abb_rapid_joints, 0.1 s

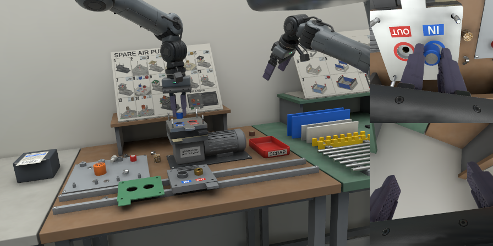R joints -19 2 5 138 -2 -82 -15, 417 -288 1135, 60 -8 -79, -17 96 -23, 94. L joints 81 31 -106 101 -70 -12 125, 435 143 1044, 1 -1 -100, 55 83 0, 23. Torso joints 642. Base. Camera -491 621 1268, 85 -46 -24, -49 -87 -9
T_ROB_R: MoveAbsJ [-19.0,2.1,4.6,137.6,-2.0,-81.5,-14.9], vmax, fine, tool0;
T_ROB_R: g_MoveTo 94.0;
T_ROB_L: MoveAbsJ [80.8,31.2,-106.4,101.1,-70.0,-12.2,125.3], vmax, fine, tool0;
T_ROB_L: g_MoveTo 22.8;
Set_torso [642.0];
Set_base [0.0,0.0,0.0];

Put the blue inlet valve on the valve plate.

T_ROB_R: MoveAbsJ [-19.0,2.0,4.6,137.6,-2.0,-81.5,-15.0], vmax, fine, tool0;
T_ROB_L: MoveAbsJ [80.2,29.6,-106.7,96.7,-69.6,-10.7,122.3], vmax, fine, tool0;
T_ROB_L: g_MoveTo 17.9;
Set_base [0.1,0.1,0.0];
